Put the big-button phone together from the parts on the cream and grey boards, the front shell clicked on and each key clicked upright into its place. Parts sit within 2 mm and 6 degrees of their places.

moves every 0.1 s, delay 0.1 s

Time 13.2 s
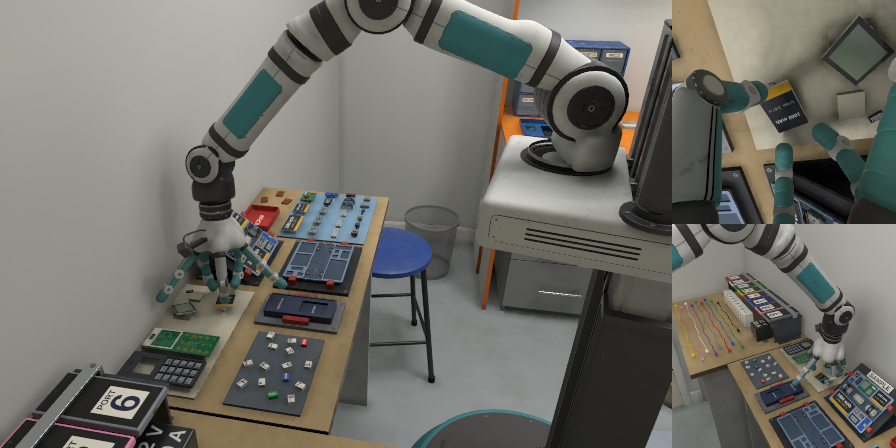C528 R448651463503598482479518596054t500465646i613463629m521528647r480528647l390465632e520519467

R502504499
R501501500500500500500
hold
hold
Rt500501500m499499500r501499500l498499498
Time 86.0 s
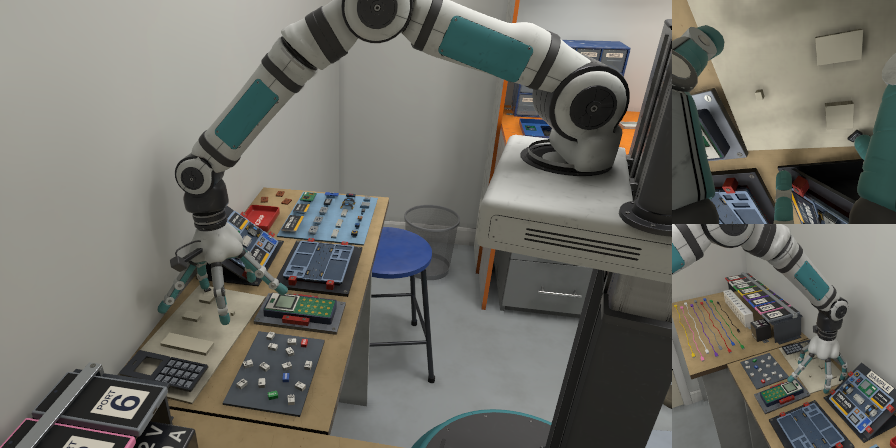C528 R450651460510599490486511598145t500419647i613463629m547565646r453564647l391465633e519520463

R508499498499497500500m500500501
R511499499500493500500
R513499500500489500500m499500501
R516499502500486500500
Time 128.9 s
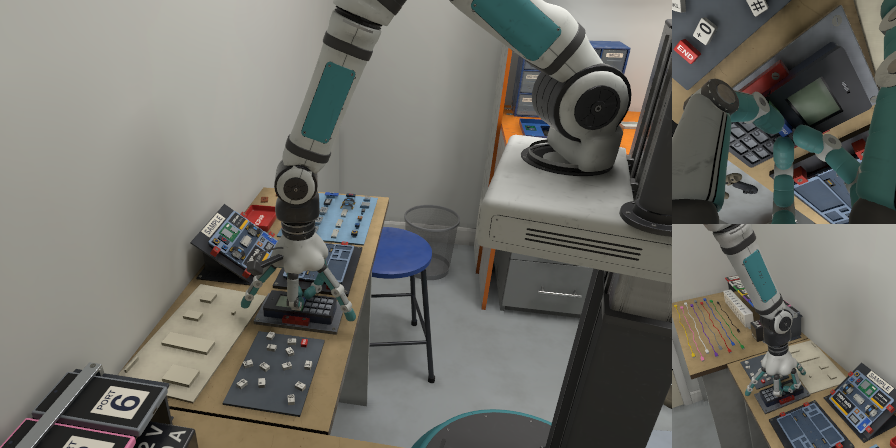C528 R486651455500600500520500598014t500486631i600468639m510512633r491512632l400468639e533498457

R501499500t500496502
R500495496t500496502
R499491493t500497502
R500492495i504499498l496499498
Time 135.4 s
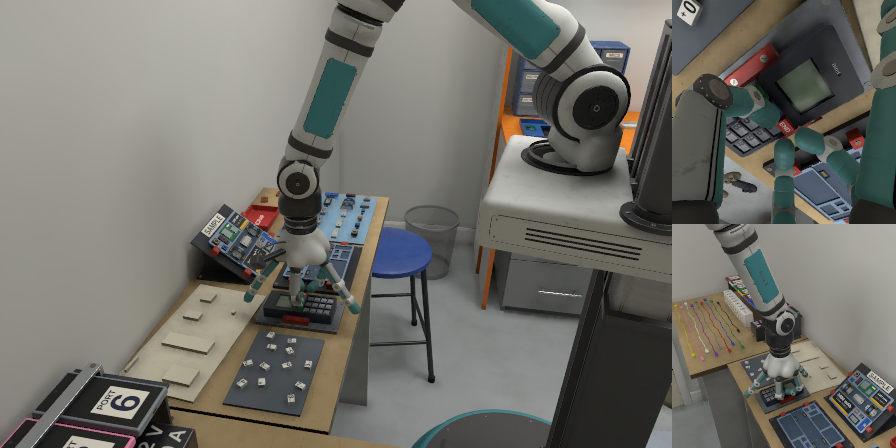C528 R487649458500600500521500598021t500480633i600468639m510514633r490515633l394466636e535496458

Rt500502500i508497494l496498496
Rt500502499i510496492
Ri508497493l493498494
R500498498t500503499i506498495m499498500r501498500
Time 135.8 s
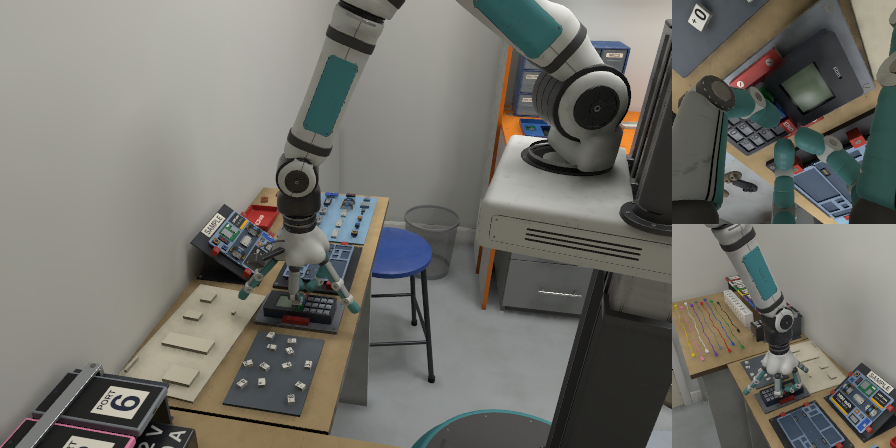C528 R487649457500600500521500598019t500482633i609465632m510514633r490515633l393465634e535496458

R495497487500502501500t500502499i503499498m499499499r501498499l495499495
R490495473500504502500t500503498i497501503m499498498r502498498l501500500
R484496457500506502500t500501500i500500499m500499500r500499500l499499498
R479498447500508502500l498499498
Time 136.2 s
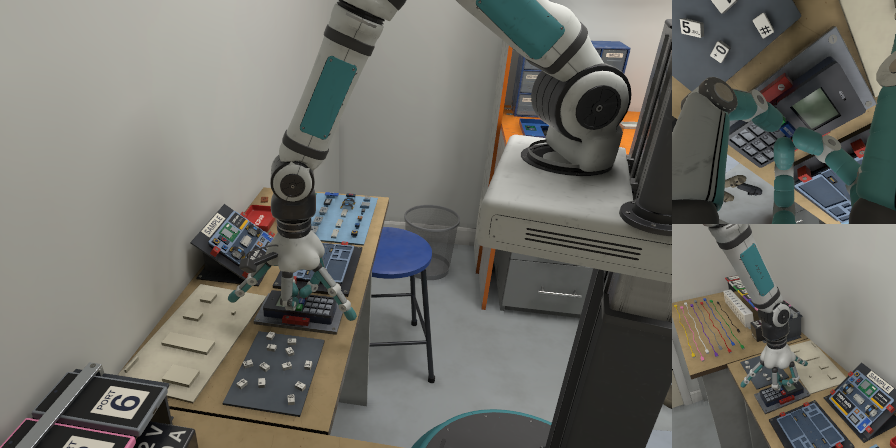C528 R484648449499600500525500597015t500485632i610464632m509513631r491513632l390464631e535496455

R480500451501507502500m500500501r500500501
R485499462500505502500
R493498480499503502500
R498498494i504499496
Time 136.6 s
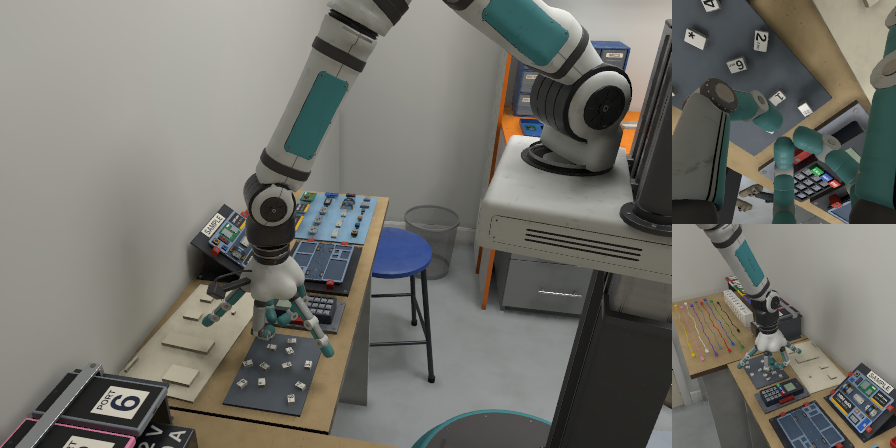C528 R475648430496600502533500594015t500485632i609465633m509512632r491513633l387463629e533500443

hold
hold
R501509500500495500500
R501519499500492500500
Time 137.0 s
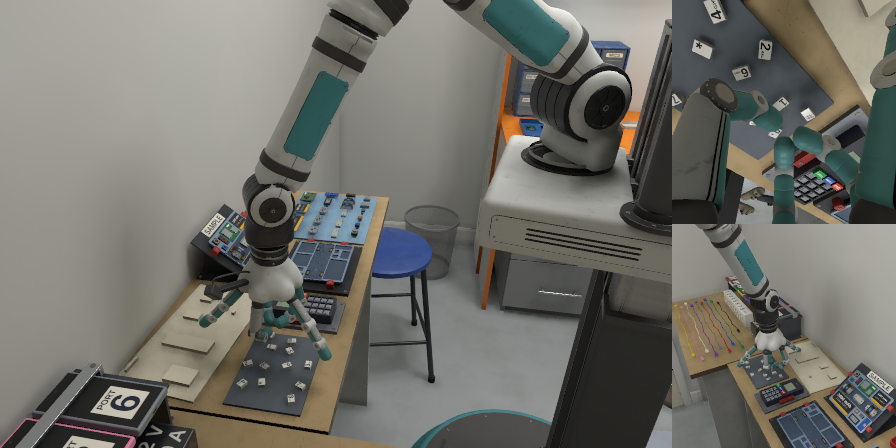C528 R475648429496600501533501594015t500485632i609465633m509512632r491513633l387463629e533500443

R500520499500494500500
R500514500
R501508500
R501504500
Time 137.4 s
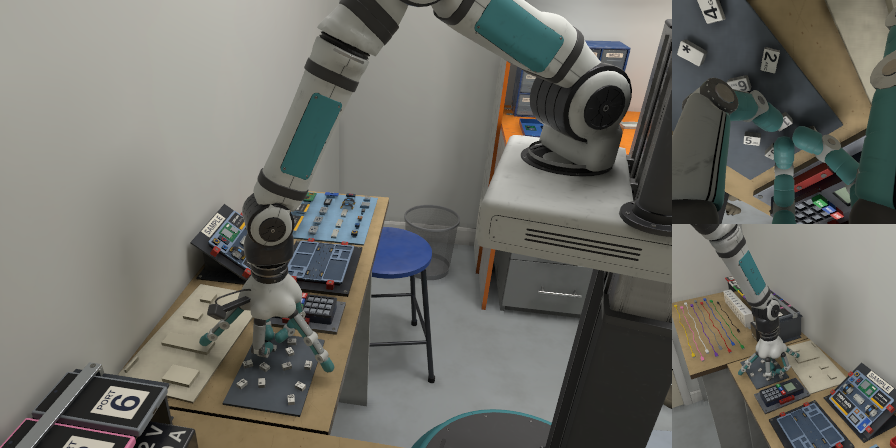C528 R475656429496600501526500596015t500485632i609465633m509512632r491513633l387463629e529506442

R501501500
hold
R501499501t500501500m499499500r501498500
Rt500505500m497496500r503496500
Rr503496500
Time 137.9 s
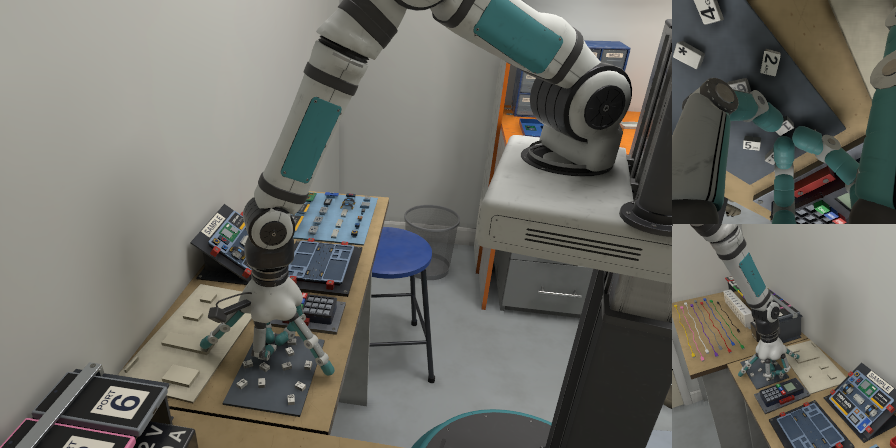C528 R474657429496600501526500596014t500485632i609465633m509512633r491512633l387463629e529507441

Rt500505500m497496500r503495499
Rt500501500m499499499r501499499
Rt500502497i502499498m498498497r502497496l503501503
Rt500502497i500499500l504502504
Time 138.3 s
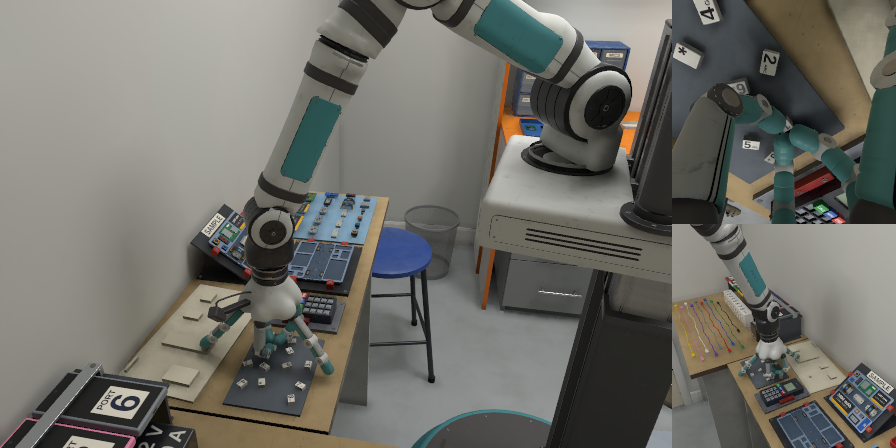C528 R474657429496600501526500596009t500488633i609465633m508510634r493510634l387463629e529507441

R501496500t500502498i499500501r502497497l506502505
R501491500i499500501m499498499r502498499l506502505
R501486501l506502505
R502483501l505502504
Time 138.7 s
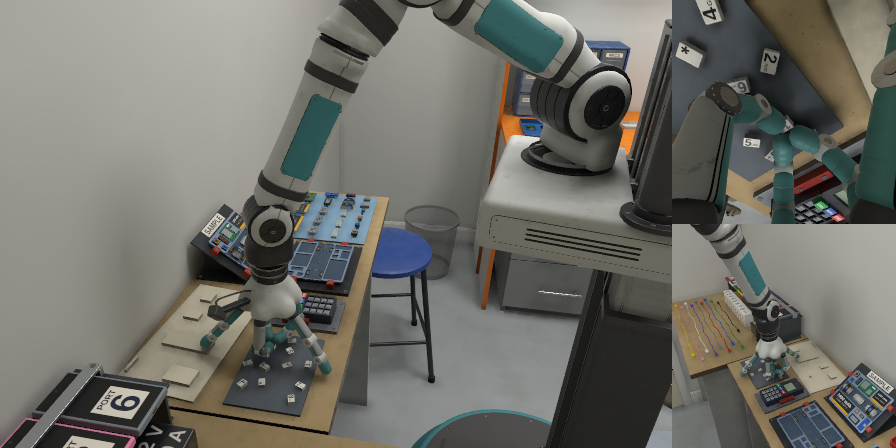C528 R474655429496600501526500596009t500488632i608465634m508510633r493510633l394465635e530505442

R502488501r502498498
R501495500
hold
hold
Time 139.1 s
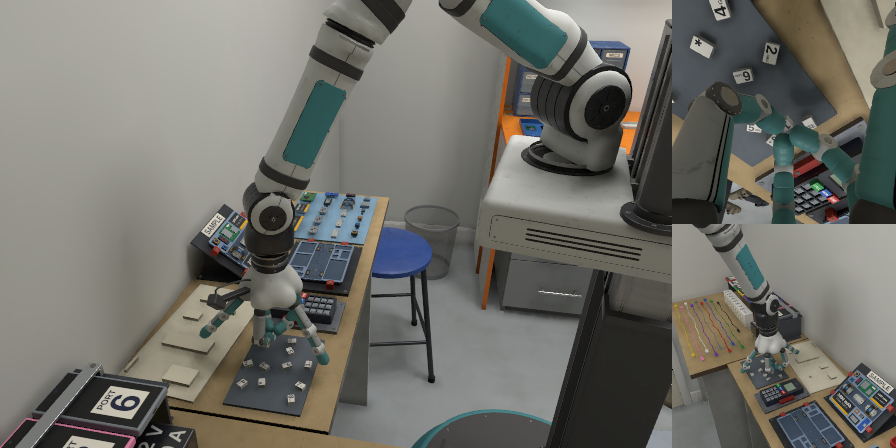C528 R475651429496600501526500596009t500488632i607465634m508510633r493510633l398467638e531503442

R504491504501493500500
R506485508501484500500
R509488513501471499500
R513496518501461498500
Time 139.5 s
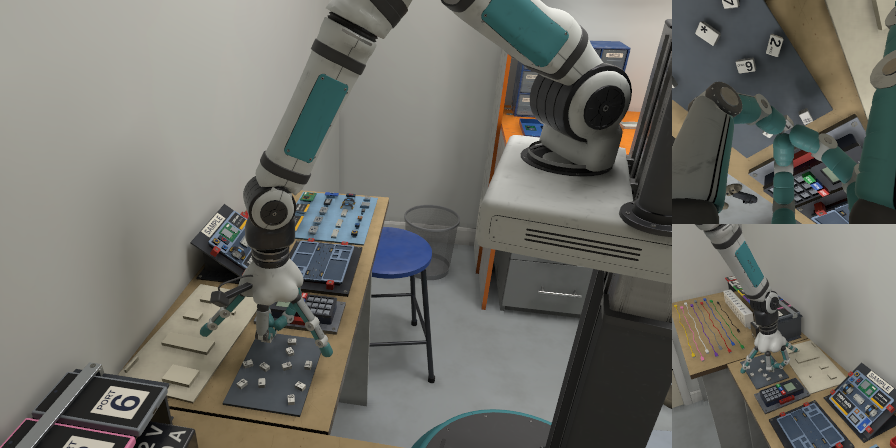C528 R475648430496600501515499599009t500488632i607465634m508510633r493510633l398467638e533500443

R513499521501456498500i499501501l501500501
R514499521501454498500l502500501
R514499521501454499500
R514499521500454499500i499500501r503498497
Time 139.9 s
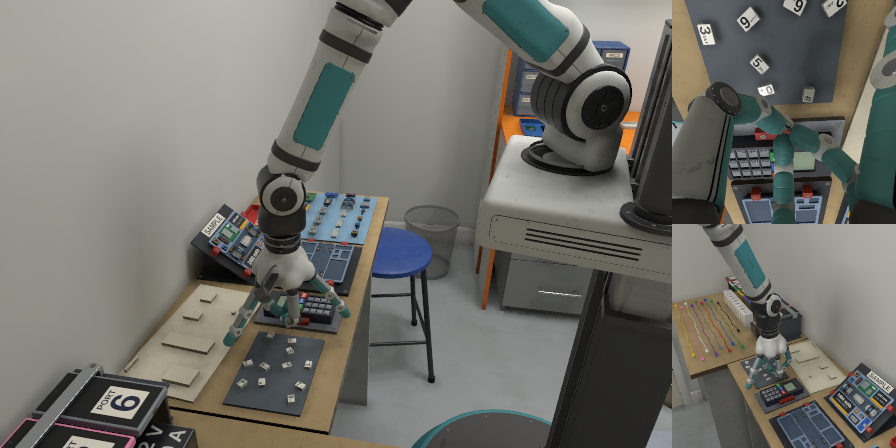C528 R482647440498600501447498585009t500488632i607466635m508510633r493510633l399467639e535496449

R515499521500454498500
R514500520501456498500
R510504515500466499500
R507508510500478499500
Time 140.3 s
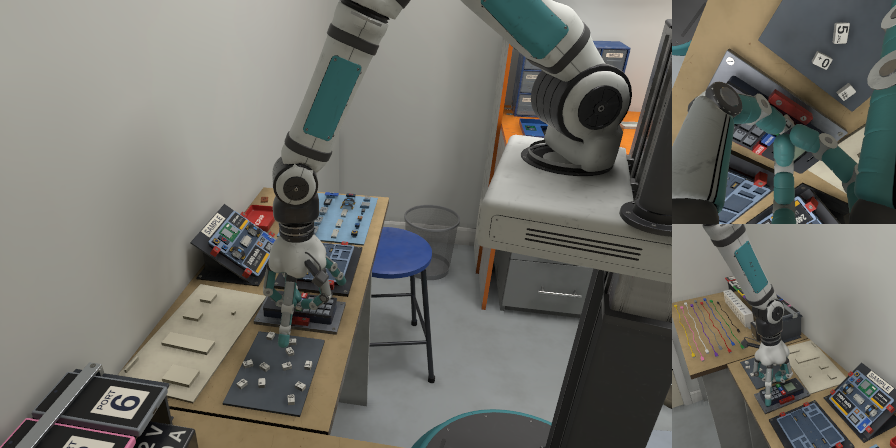C528 R487647448500600500406500535009t500488632i605466636m508510634r493510633l400467639e536495453

R504508505500489500500
R502505502
R502503500500499500500m498499499r502498499
R501502500t500502499r501499499
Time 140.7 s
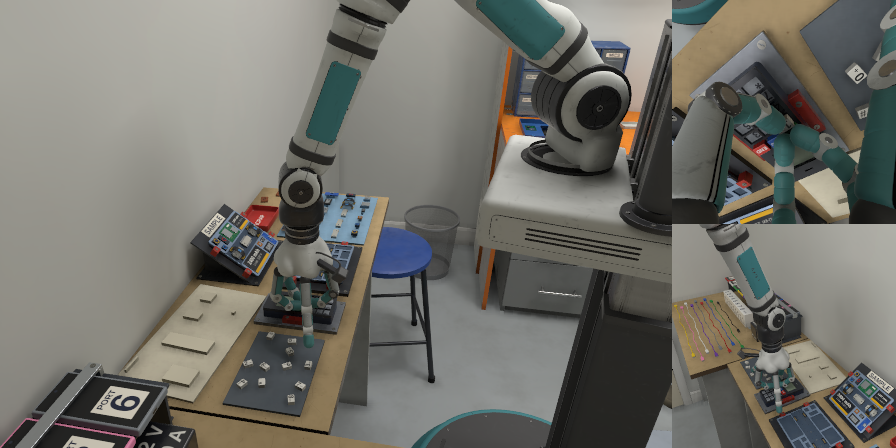C528 R488650450500600500402500521009t500488632i605466636m508510634r493510633l400467639e534497454

Rt500501500m499500500
Rt500500499m501500501r500501500
Rt500499499m501501501
Rm501502501r499502500
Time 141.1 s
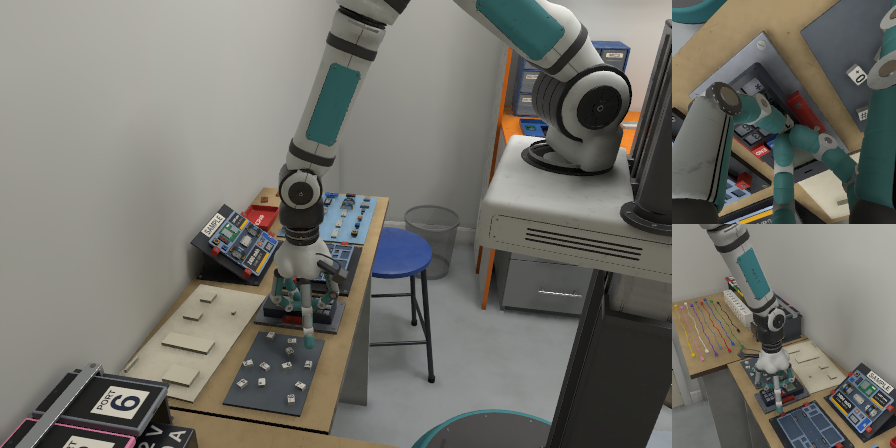C528 R488651450500600500402500521009t500487633i605466636m508510633r493510632l400467639e534497454

Rt500498500m502502501
Rm503503501r498503500
Rm503504502r498503501
R502499500r498503501
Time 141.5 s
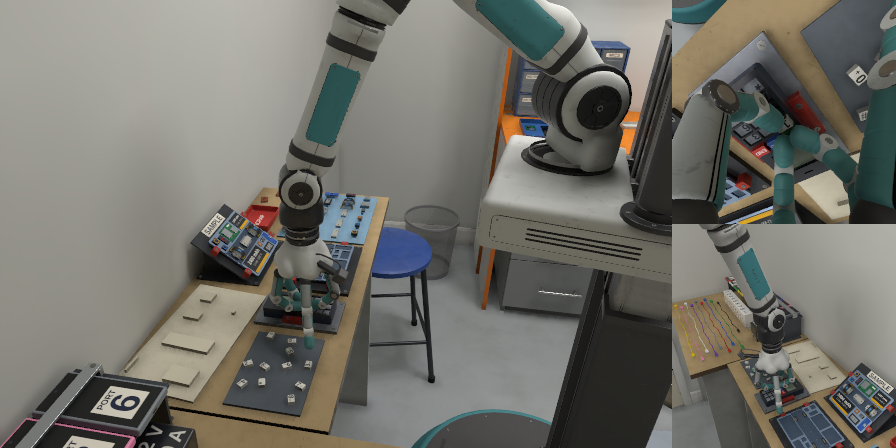C528 R488651450500600500402500521012t500485632i605466636m509511632r492511631l400467639e534497454

R505495500m503504503r499503502
R508492499r500501501
R506493499i502499499m501501501l497499498
R503496500i505499496m499499499r500499500l492498495
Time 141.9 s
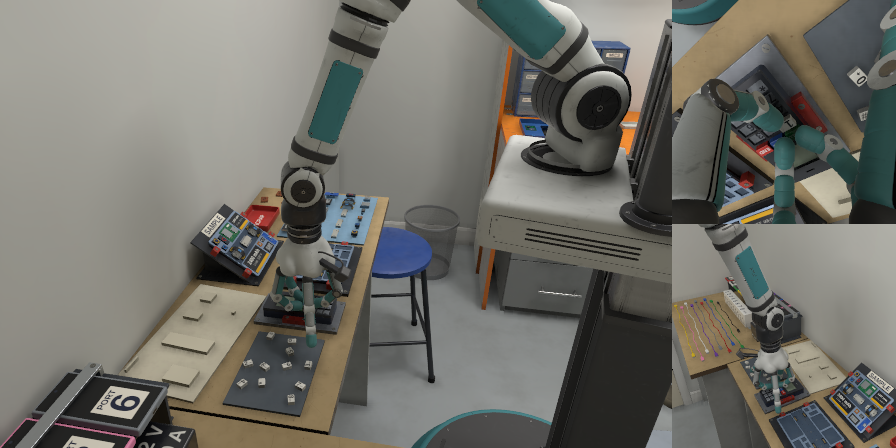C528 R490649449500600500402500521017t500485633i605466636m511514634r491514633l400467639e535496454

Ri506498495m498498498l491497493
Ri505498495l492498494
R500499499500501500500i503499497
R496497493500506500500t500499500i503499497
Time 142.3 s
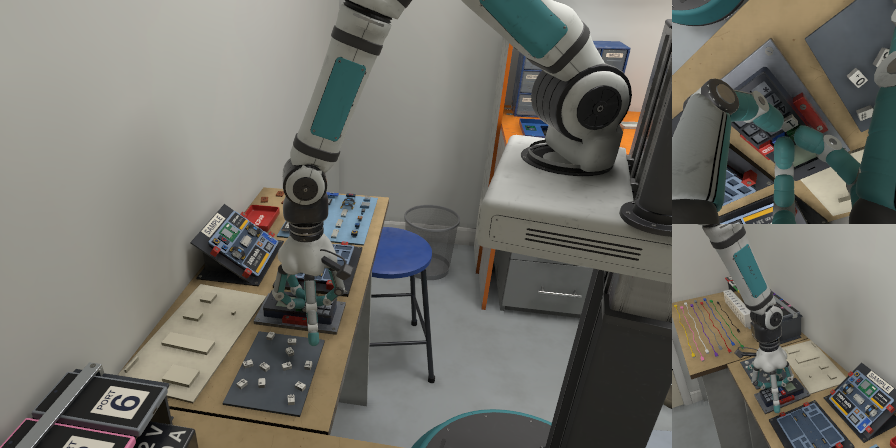C528 R490649449500600500402500521015t500485632i610464632m510513633r491513633l392465633e536495453

R490496486500513500500i503499497l496499496
R482497477500521501500i504499496
R475498469500527501500l497499497
R473499465500531500500l498499498
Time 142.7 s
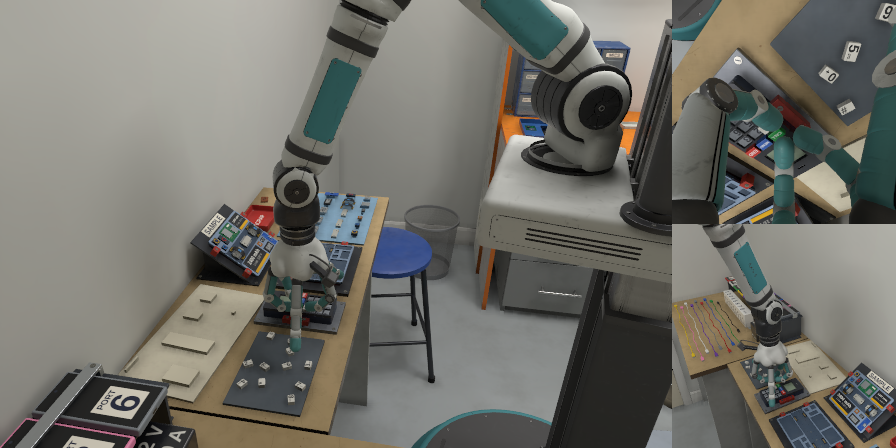C528 R484648442500600500410500543016t500484633i610464632m510513633r491513633l390465632e534498448

R473499465500532500500
R473499465499531500500l496499496
R474499467499530501500
R479499473500525501500
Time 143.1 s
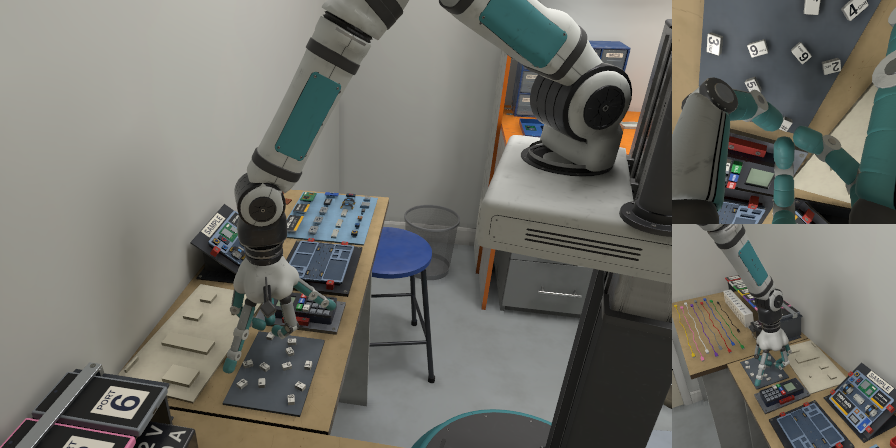C528 R471648426501600500439500579016t500484633i610464632m510513633r491513633l390464632e530504441

R485499479500519501500
R492499489499510500500
R498498497499503500500
hold
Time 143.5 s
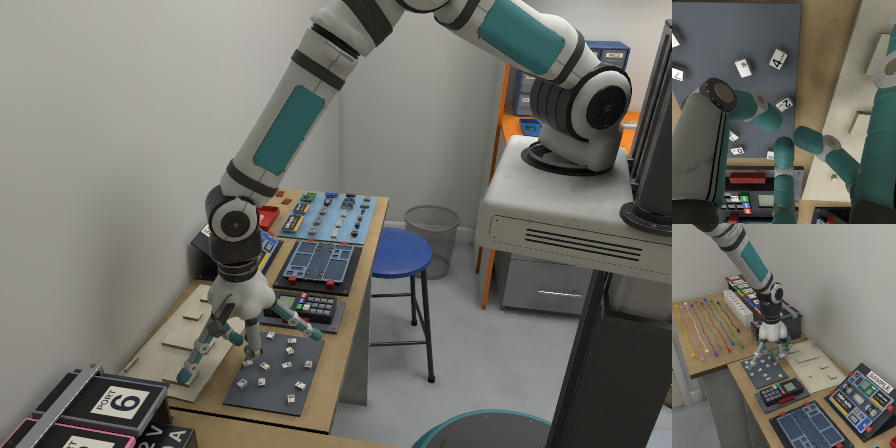C528 R465648419500600500459500591016t500484633i610464632m510513633r491513633l389464631e529508438

hold
R501509501500501501500
R501519501
R502520501
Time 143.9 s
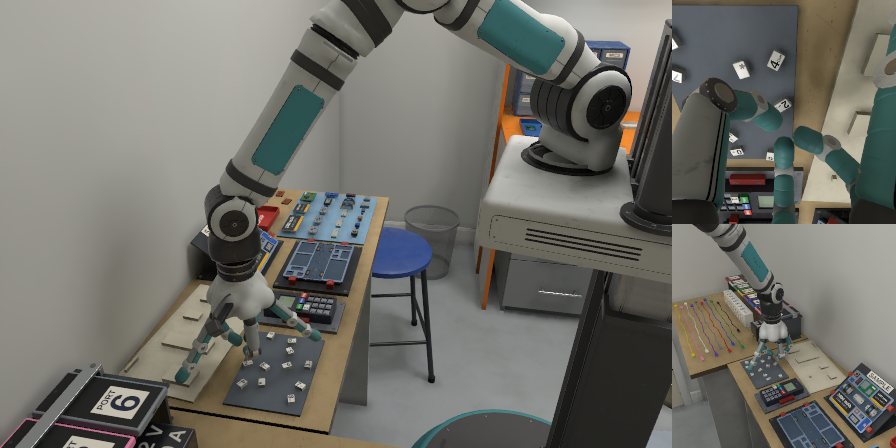C528 R465649419500600500459500591016t500484633i610464632m510513633r491513633l389464631e529508438

R501513500500500500500
R501507500
R502505501
hold
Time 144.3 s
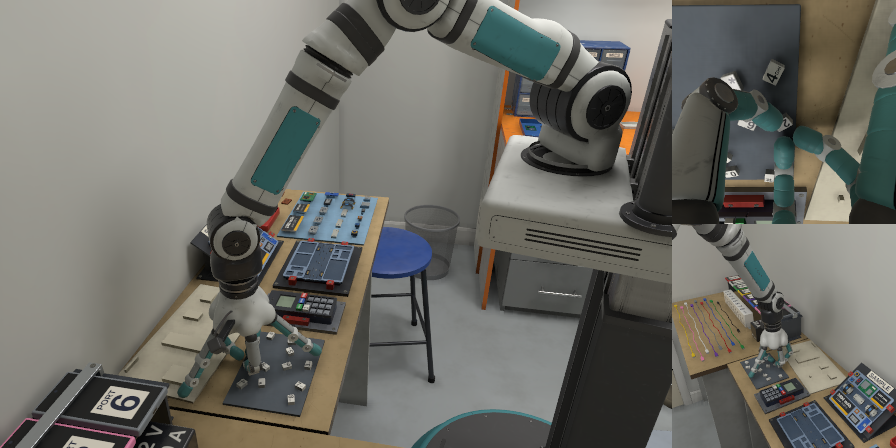C528 R465656419500600500460500592016t500484633i610464632m510513633r491513633l389464631e526513437

hold
Rt500502500i503499497m499499500r501498500l498499498
Rt500505500m497496500r503496500
Rm497496500r503496500
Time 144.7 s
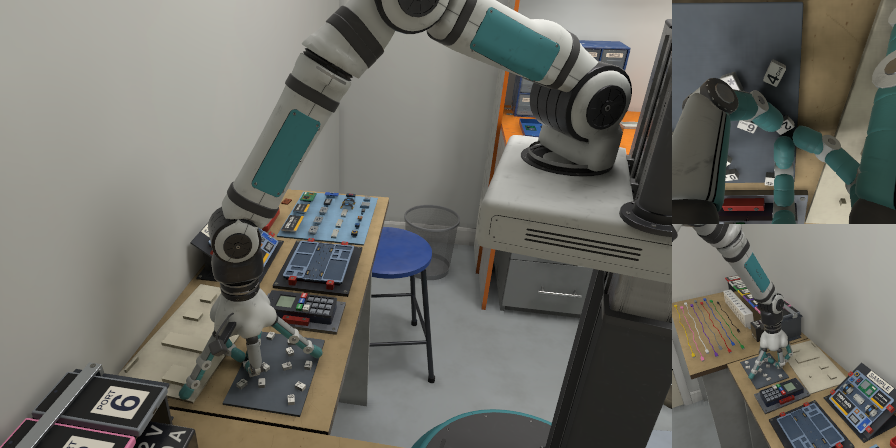C528 R466657419500600500460500592014t500485633i610464632m509512633r491512633l389464631e526513437

Rt500505500m497496500r503495500
R501499500t500501500m499499499r501499499
Rt500503497i501500499m498498497r502498497l500500499
R501499500i499500501l502501502
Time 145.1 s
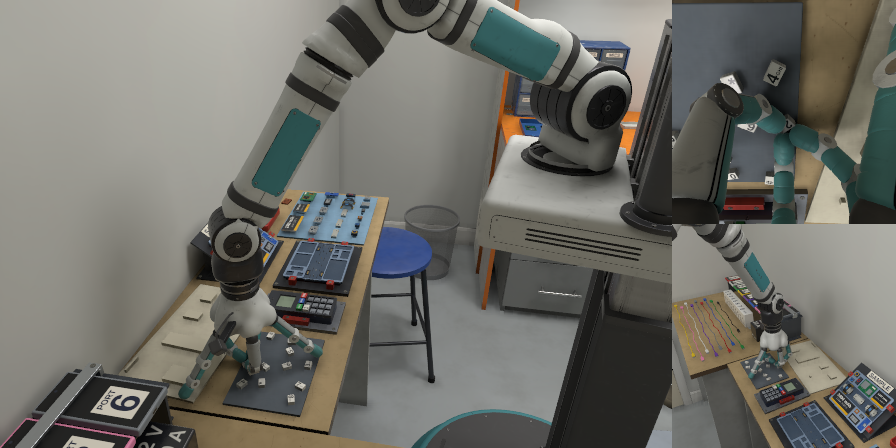C528 R466657419500600500460500592009t500488633i610464632m508510634r493510633l389464631e526513437

R501496500i498501502l503501503
R501492501i498501502m499497498r501498499l503501502
R501486501
R501483501i498501502l502500501
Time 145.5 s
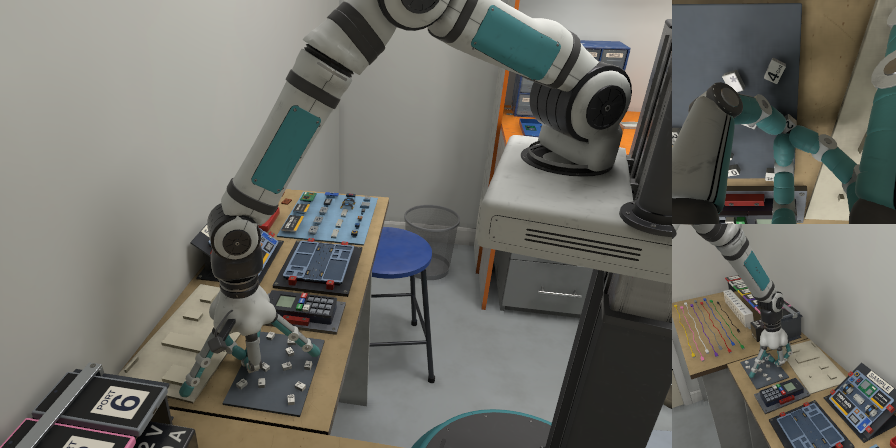C528 R466654419500600500460500591008t500488632i607465634m507511633r493509633l394466635e527511437

R501487500l505501503
Rl506502504
hold
hold
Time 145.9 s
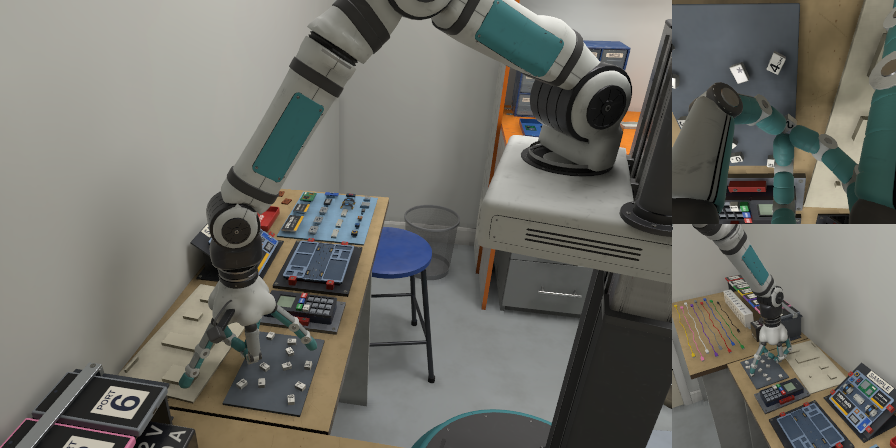C528 R466651419500600500460500592008t500488632i606466635m508510633r493509633l399467638e528509438

R506491508500495500500
R512485517500488500500
R520488529500478500500
R526495538500471500500
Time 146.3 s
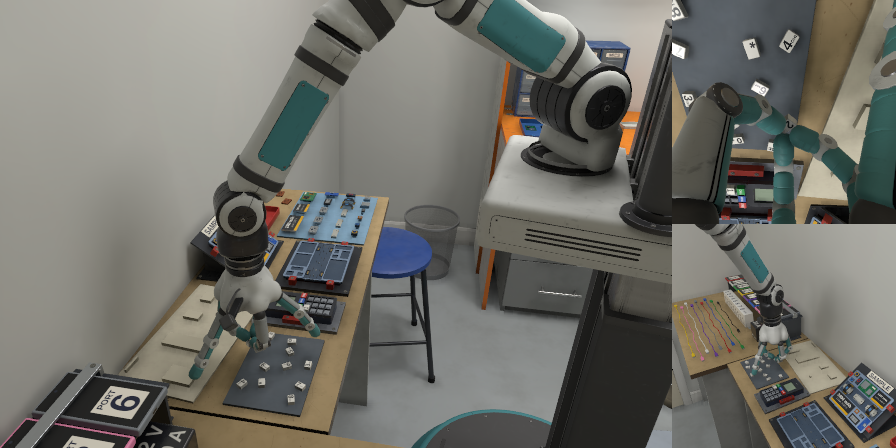C528 R469647424500600500449500586008t500488632i606466635m508510633r493509633l400468639e530506440

R529499543500468500500
R529499544500467500500
R529499544500467500500
R528500542500468500500
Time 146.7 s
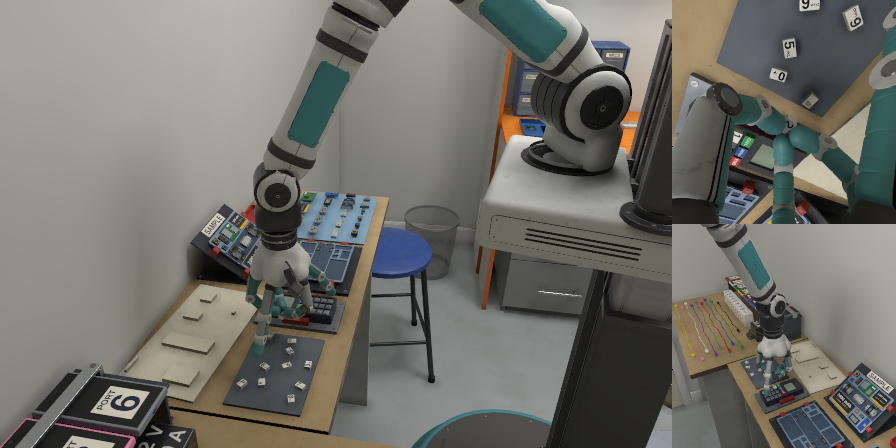C528 R482647444499600499412500547008t500488632i606466635m508510633r493509633l400468639e535497451

R523504533501474500500
R516508522501483500500
R508508510501491499500
R503506503
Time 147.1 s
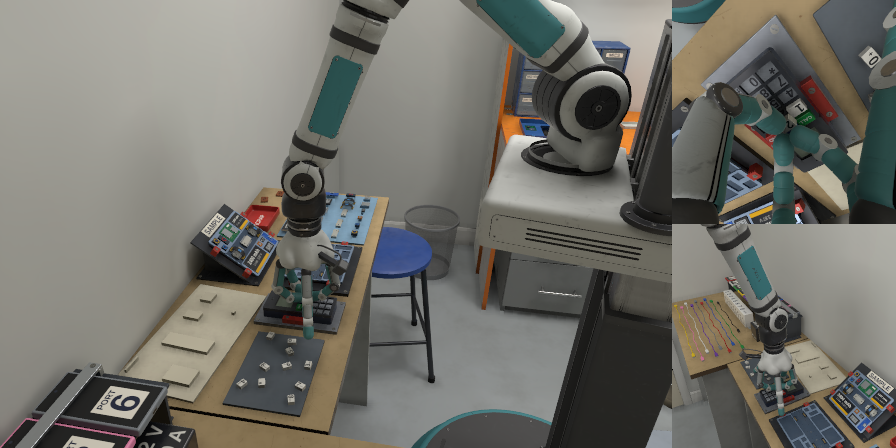C528 R489650454500600500402500522008t500488632i606466635m508510633r493509633l400468639e535495456

R501503501500500500500
R501502501t500502499m499497498r501499499
Rt500501500m500499500r501500500
Rt500500499m500501501r500501501
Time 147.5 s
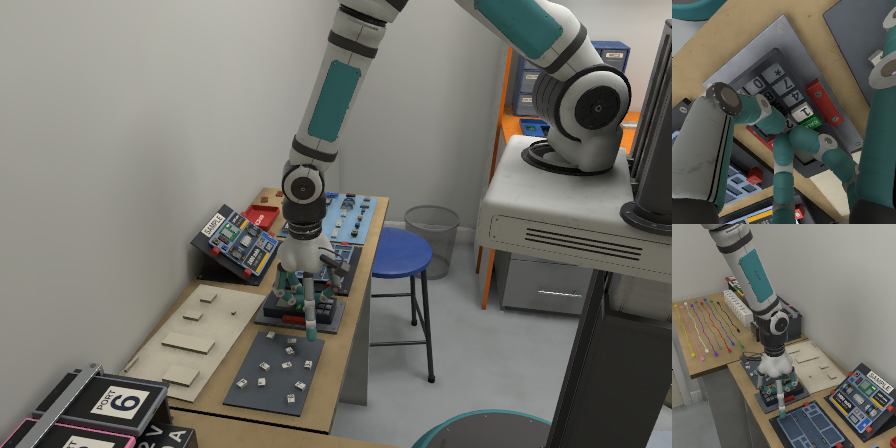C528 R489651454500600500402500521008t500488633i606466635m508510632r493509632l400468639e534497457

R501501500r499501501
Rt500499499m501502500r499502500
Rt500499500m502502501r498503501
Rt500497500m503504501r498504501
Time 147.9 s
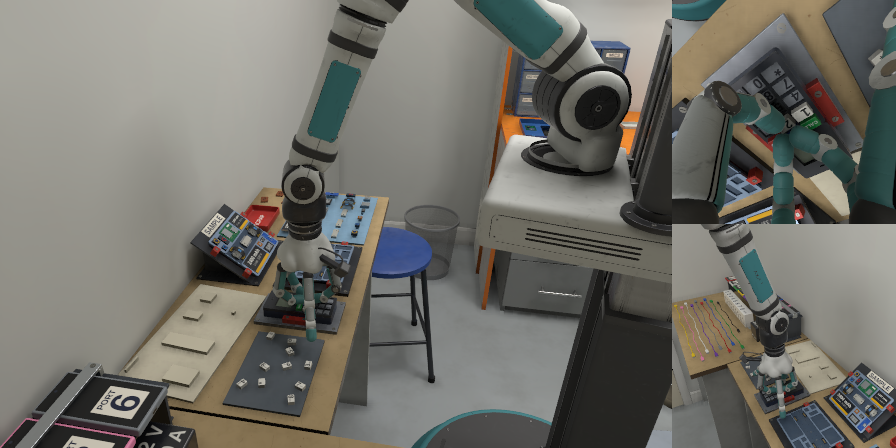C528 R489651454500600500402500521009t500487632i606466635m508510632r493509632l400468639e534497457

Rt500498500
R502499500m503504502r497504502
R505495499m502504502
R508492499m502503502
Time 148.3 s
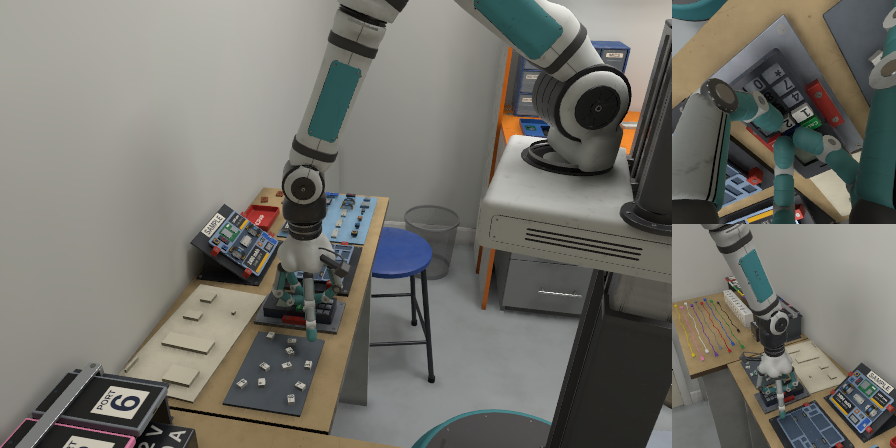C528 R490651454500600500402500521015t500485632i606466635m510513632r491512632l400468639e534497457

R507493500i502499498m500500501l496499498
R503496500i504498496m499498499r501499499l492497494
Ri505498495l491497493
Ri505498496m499498499l492497494
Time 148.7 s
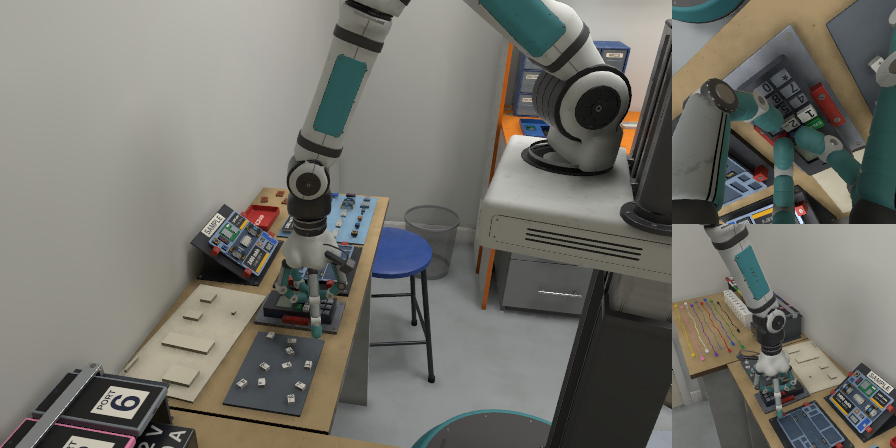C528 R491649454500600500402500521016t500485632i609465633m510514633r490513633l393465634e536494456

R501499499l495498495
R501497489i502499498l497499497
R501496477l498499498
R501497462l498499498
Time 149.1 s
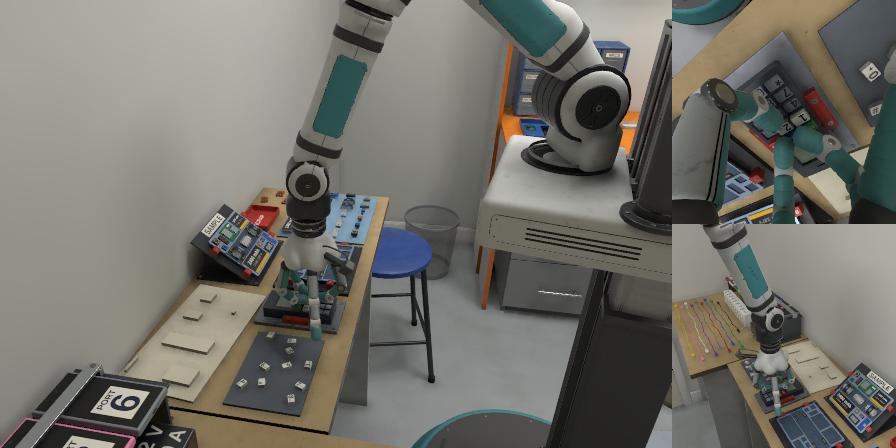C528 R491648449500600500402500521015t500485632i612463630m509513633r491513632l390464632e537494453

R501498451l496499496
R501499446500499500500l498500498
R500499447l499500499
R500499456
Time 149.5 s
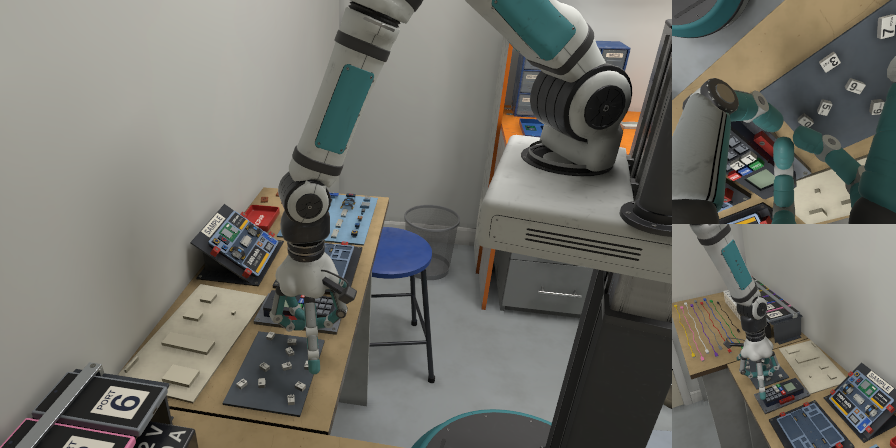C528 R491648430500600501402500520015t500485632i612463629m509512633r491513632l387464629e537495444

R501499467
R501499483
R501499495
hold
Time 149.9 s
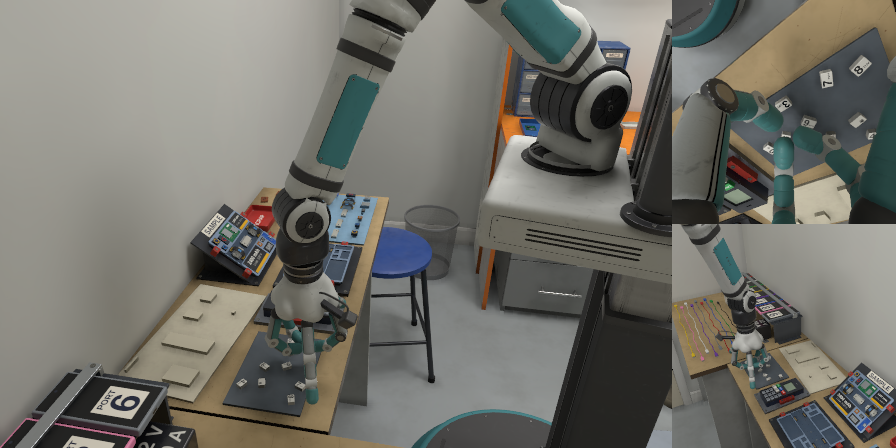C528 R490648418500600500402500520015t500485632i612463629m510512633r491513632l387464629e538497436

hold
R501509501500499500500
R501518501500498501500
R501519500
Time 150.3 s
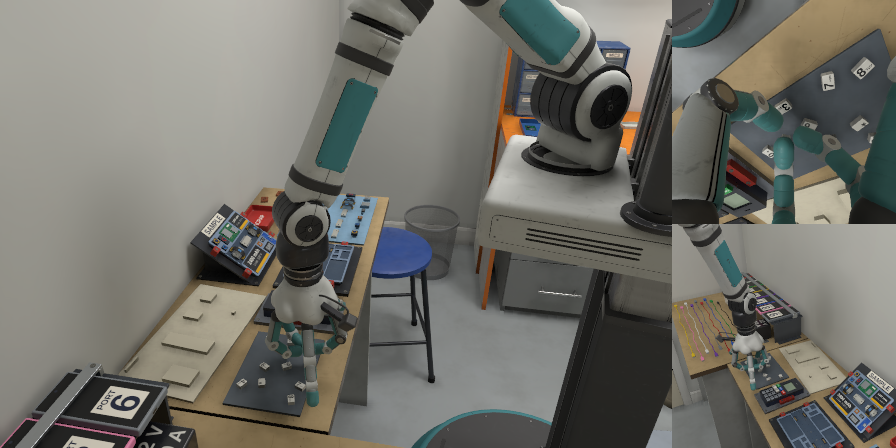C528 R491651418500600500402500519015t500485632i612463629m510512633r491513632l387464629e537498435

R501513500
R501508501
R502505501
hold
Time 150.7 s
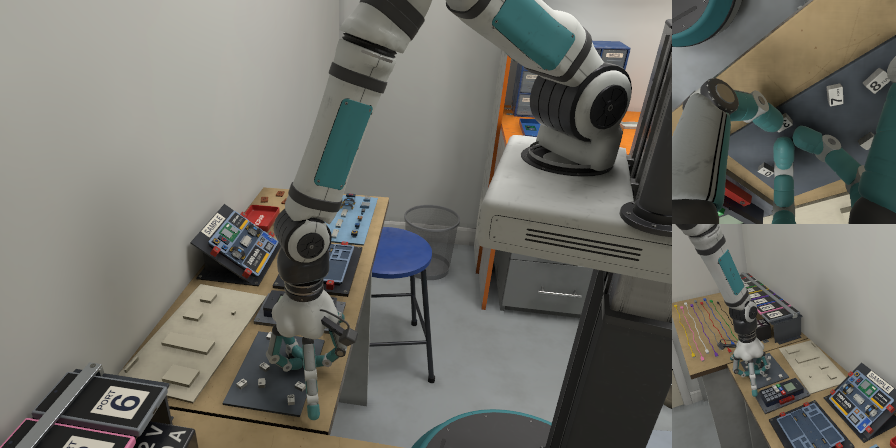C528 R490656418500600500402499518015t500485632i612463629m510512633r491513632l387464629e534502434

hold
Rt500501500m499499500r501499500
Rt500505500m497496500r503496500
hold
Rt500505500m497496500r503496500
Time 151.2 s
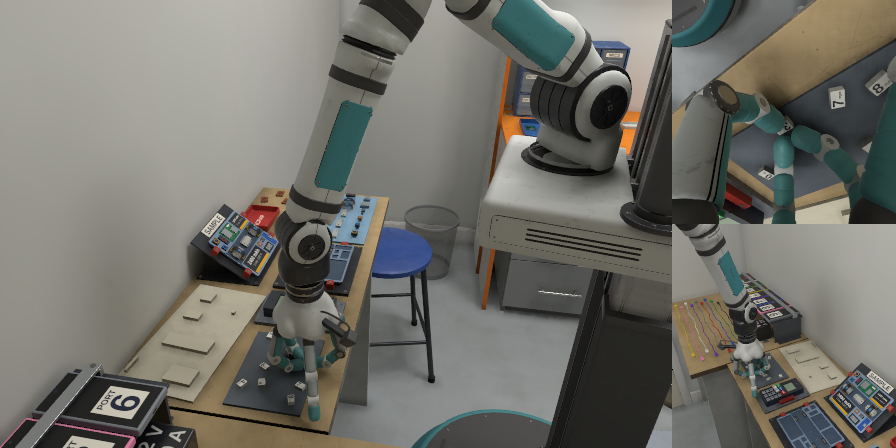C528 R490657418499600500402499518010t500488632i612463629m508511633r492511633l387464629e534503434

Rt500500499m499499499r501499499
Rt500502498i497501503m498498497r502498497l504501503
Ri494502505l506502505
R501496501i494502505r501498498l506502505
